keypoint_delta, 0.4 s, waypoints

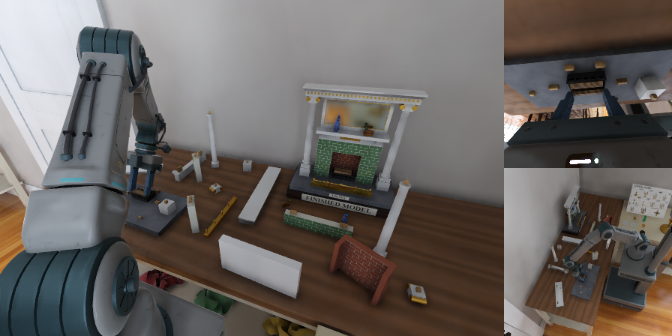R -378 470 644, -20 87 -46, 91 0 -40, 55. Base. Camera 525, -1 52 85, 100 2 0

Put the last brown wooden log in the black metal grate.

R500505500509500496491500504 B500500500
